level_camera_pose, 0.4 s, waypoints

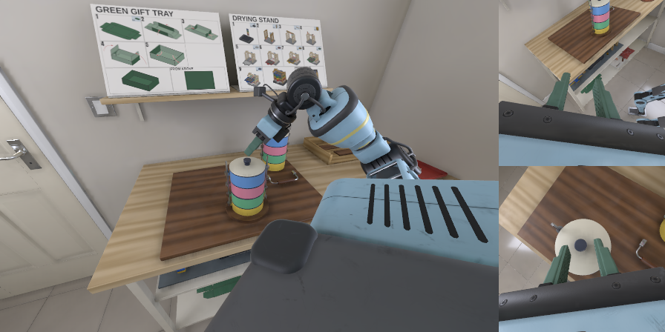R 9 220 450, -52 82 26, 44 0 90, 37. L -356 124 -88, 30 49 82, 77 39 -51, 36. Base. Head -56 32. Camera 484, 0 53 85, 100 0 0
R502555362448582526544500590037 L411531228530549582577539449036 B500500500 E500500

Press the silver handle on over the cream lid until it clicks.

R515550375437576515526502597037 B500499500
